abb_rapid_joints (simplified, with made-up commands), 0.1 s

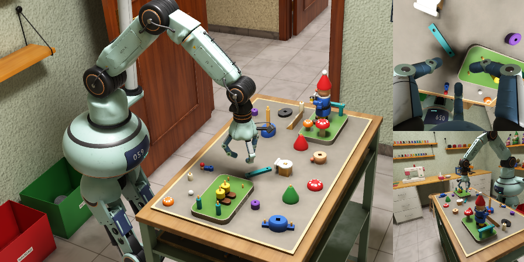R joints -1 35 95 -1 45 103, 528 12 104, 0 -1 -100, -19 -98 1, 53, tips 0 -42 144, 27 15 133, -26 15 133. Torso joints 306. Base. Camera 1229 -1314 1126, -47 71 -52, 86 51 -9
MoveAbsJ [-1.4,35.0,94.7,-0.6,44.7,102.7], v10, fine, tool0;
g_MoveTo 52.8;
Set_thumb [0.0,-42.4,143.7];
Set_index [26.6,15.0,133.3];
Set_middle [-26.2,15.2,133.1];
Set_torso [306.0];
Set_base [0.0,0.0,0.0];

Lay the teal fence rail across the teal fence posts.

MoveAbsJ [-4.9,38.9,91.8,-0.9,43.5,105.4], v300, fine, tool0;
g_MoveTo 43.8;
Set_thumb [0.0,-30.4,134.1];
Set_index [24.8,14.7,132.5];
Set_middle [-25.4,14.7,132.3];
Set_base [-0.1,0.0,0.0];
